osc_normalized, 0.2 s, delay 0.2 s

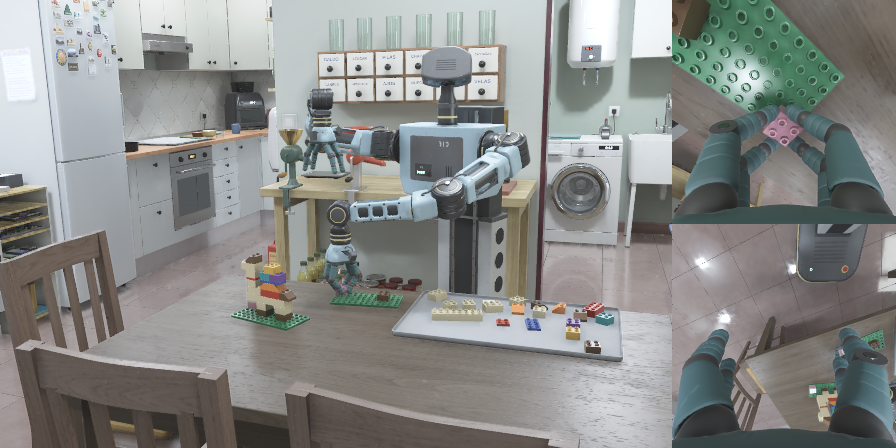R 290 -319 334, 0 0 -100, 0 100 0, 112, tips 19 -66 131, 19 66 131, -19 66 131, -19 -66 131. L 495 -66 24, 0 1 -100, 91 -41 0, 4, tips 19 8 130, 19 -12 130, -19 -10 130, -19 10 130. Camera 1879 1183 609, -72 -66 -21, -67 74 -2

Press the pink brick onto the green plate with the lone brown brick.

[0.003, -0.001, -0.001, 0.000, 0.000, 0.000, -1.00, 0.000, 0.000, 0.000, 0.000, 0.000, 0.000, 0.000, 0.000, 0.000, 0.000, 0.000, 0.000, -0.003, 0.002, 0.035, 0.000, 0.000, 0.000, 1.00, 0.006, -0.007, -0.013, -0.006, -0.007, 0.012, 0.000, 0.000, 0.000, -0.006, -0.001, 0.006]
